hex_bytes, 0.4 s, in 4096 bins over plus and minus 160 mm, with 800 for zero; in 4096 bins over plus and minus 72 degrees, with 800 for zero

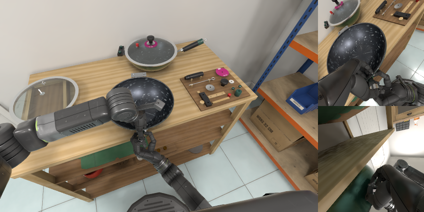R -72 571 317, -12 -61 78, -99 1 -14, 3, tips 18 34 106, 18 58 108, 6 44 76, -10 41 68, -21 40 61. L -63 547 296, 12 93 -34, 0 -34 -94, 49, tips 15 -17 124, 21 -78 125, 4 -83 125, -12 -75 121, -28 -90 109. Base. Head -10 52. Camera 630, 0 79 61, 100 0 0

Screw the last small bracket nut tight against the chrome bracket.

800800800800800800FFF78F81C8008757BE7FF800800800800800800800800800800800800800800800A5C800800800800800800800800800800800800800800800800800800800800
